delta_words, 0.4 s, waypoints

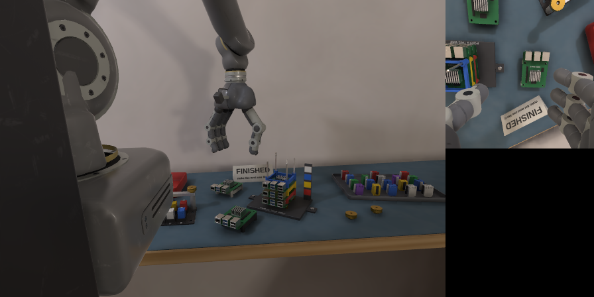R 32 153 698, -2 100 0, -83 -2 55, 88, tips 0 -56 176, 30 54 178, 0 54 178, -30 54 178. Base. Camera 310, -1 23 97, 100 4 0

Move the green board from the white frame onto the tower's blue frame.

R left 35 down 85 away 20 tipaway 1 open 1t500499500i500501500m500501500r500500500 B500500500
